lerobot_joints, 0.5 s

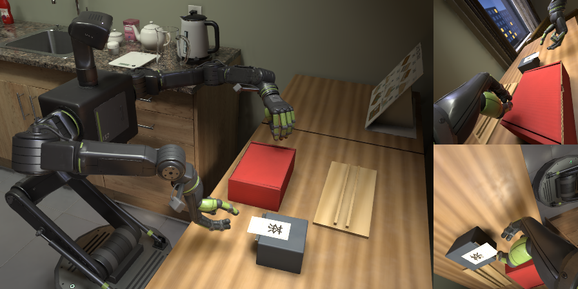R joints 123 45 -125 83 -59 53 3, 626 -235 96, 79 45 -40, -43 -5 -90, 32, tips 15 23 124, 23 70 125, 6 70 125, -10 40 66, -21 39 60. L joints 91 45 -76 78 110 -43 -24, 634 140 139, 29 -36 -89, -57 68 -46, 0, tips 15 -35 124, 21 -50 125, 4 -52 125, -13 -51 122, -28 -53 110. Torso joints 248. Base. Camera 899 -929 755, -35 78 -51, 91 41 1
{"right_j1.pos": 122.5, "right_j2.pos": 45.2, "right_j3.pos": -125.2, "right_j4.pos": 83.5, "right_j5.pos": -59.4, "right_j6.pos": 53.0, "right_j7.pos": 3.2, "right_grip.pos": 33, "right_thumb_x.pos": 15.0, "right_thumb_y.pos": 23.5, "right_thumb_z.pos": 124.4, "right_index_x.pos": 23.3, "right_index_y.pos": 69.6, "right_index_z.pos": 125.5, "right_middle_x.pos": 6.0, "right_middle_y.pos": 70.3, "right_middle_z.pos": 125.2, "right_ring_x.pos": -9.9, "right_ring_y.pos": 40.1, "right_ring_z.pos": 66.1, "right_little_x.pos": -21.4, "right_little_y.pos": 38.7, "right_little_z.pos": 59.8, "left_j1.pos": 90.7, "left_j2.pos": 44.8, "left_j3.pos": -76.1, "left_j4.pos": 78.3, "left_j5.pos": 110.2, "left_j6.pos": -43.0, "left_j7.pos": -24.0, "left_grip.pos": 0, "left_thumb_x.pos": 15.2, "left_thumb_y.pos": -35.3, "left_thumb_z.pos": 123.7, "left_index_x.pos": 21.0, "left_index_y.pos": -50.0, "left_index_z.pos": 125.4, "left_middle_x.pos": 4.2, "left_middle_y.pos": -51.5, "left_middle_z.pos": 125.0, "left_ring_x.pos": -12.5, "left_ring_y.pos": -51.3, "left_ring_z.pos": 121.9, "left_little_x.pos": -28.0, "left_little_y.pos": -52.9, "left_little_z.pos": 109.6, "t1.pos": 248.2, "forward.pos": 0.0, "left.pos": 0.0, "turn_left.pos": 0.0}

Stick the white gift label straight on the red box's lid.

{"right_j1.pos": 119.1, "right_j2.pos": 47.1, "right_j3.pos": -124.6, "right_j4.pos": 88.3, "right_j5.pos": -68.8, "right_j6.pos": 40.4, "right_j7.pos": 8.1, "right_grip.pos": 24, "right_thumb_x.pos": 15.1, "right_thumb_y.pos": 31.0, "right_thumb_z.pos": 123.2, "right_index_x.pos": 23.3, "right_index_y.pos": 65.4, "right_index_z.pos": 124.5, "right_middle_x.pos": 6.0, "right_middle_y.pos": 65.7, "right_middle_z.pos": 124.2, "right_ring_x.pos": -10.8, "right_ring_y.pos": 40.1, "right_ring_z.pos": 66.2, "right_little_x.pos": -21.4, "right_little_y.pos": 38.7, "right_little_z.pos": 58.8, "left_j1.pos": 90.8, "left_j2.pos": 44.8, "left_j3.pos": -76.1, "left_j4.pos": 78.3, "left_j5.pos": 110.1, "left_j6.pos": -43.0, "left_j7.pos": -23.9, "left_grip.pos": 0, "left_thumb_x.pos": 16.2, "left_thumb_y.pos": -46.2, "left_thumb_z.pos": 121.6, "left_index_x.pos": 21.0, "left_index_y.pos": -46.4, "left_index_z.pos": 123.6, "left_middle_x.pos": 4.2, "left_middle_y.pos": -48.4, "left_middle_z.pos": 124.0, "left_ring_x.pos": -12.5, "left_ring_y.pos": -51.3, "left_ring_z.pos": 121.8, "left_little_x.pos": -28.0, "left_little_y.pos": -52.8, "left_little_z.pos": 109.6, "t1.pos": 247.5, "forward.pos": 0.0, "left.pos": -0.2, "turn_left.pos": 0.0}
